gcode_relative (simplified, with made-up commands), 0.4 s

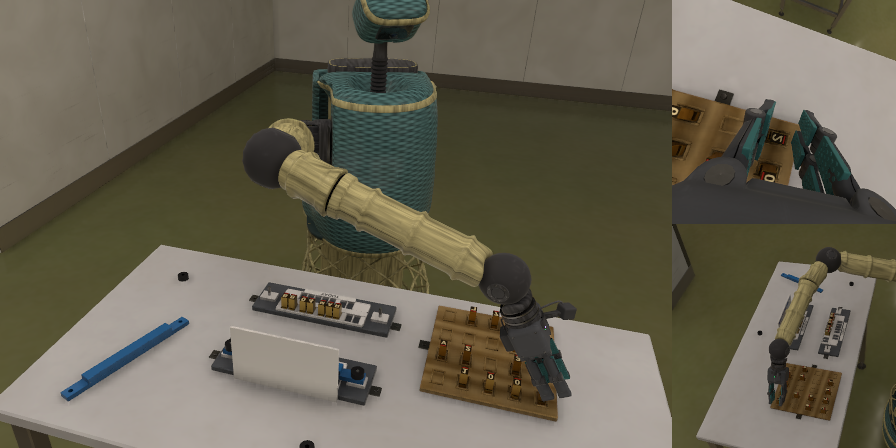R 844 257 944, 16 48 -86, 95 -31 0, 34. Base. Camera 1622 -180 1703, -87 4 -49, 3 100 2

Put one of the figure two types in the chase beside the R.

G91 G1 X-0.5 Y-0.2 Z-0.9 A-0.5 B0.1 C0.0 S0.0
